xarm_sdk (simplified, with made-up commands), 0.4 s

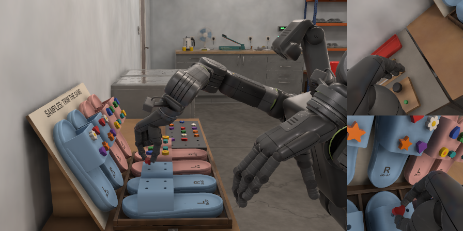R 581 43 106, 0 0 -100, 76 -65 0, 7, tips 15 32 124, 15 63 125, 7 45 63, -10 43 57, -22 42 52. L 358 419 185, 0 0 -100, -100 0 0, 96, tips 15 12 123, 21 -106 124, 4 -106 125, -13 -107 122, -28 -104 102. Base. Camera 530 908 432, -2 -97 -24, -100 2 0
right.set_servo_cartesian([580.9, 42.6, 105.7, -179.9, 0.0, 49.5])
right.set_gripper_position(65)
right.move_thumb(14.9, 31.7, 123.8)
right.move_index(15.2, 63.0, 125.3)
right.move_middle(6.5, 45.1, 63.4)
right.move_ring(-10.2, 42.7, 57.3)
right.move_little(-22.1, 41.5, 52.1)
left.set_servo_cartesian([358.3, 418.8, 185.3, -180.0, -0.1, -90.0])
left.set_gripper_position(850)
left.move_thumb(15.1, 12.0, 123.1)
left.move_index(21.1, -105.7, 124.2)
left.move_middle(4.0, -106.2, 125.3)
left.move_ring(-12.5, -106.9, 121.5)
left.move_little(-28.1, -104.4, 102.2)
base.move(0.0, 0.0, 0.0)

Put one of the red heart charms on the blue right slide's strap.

right.set_servo_cartesian([581.2, 43.2, 87.8, -179.9, 0.1, 48.0])
right.set_gripper_position(0)
right.move_thumb(15.1, 39.4, 122.2)
right.move_index(16.2, 55.5, 123.4)
right.move_middle(6.5, 45.2, 63.6)
right.move_ring(-10.2, 42.8, 57.3)
right.move_little(-21.7, 41.5, 52.2)
left.set_servo_cartesian([358.5, 419.1, 185.0, -180.1, -0.2, -90.0])
base.move(-0.1, 0.0, 0.0)
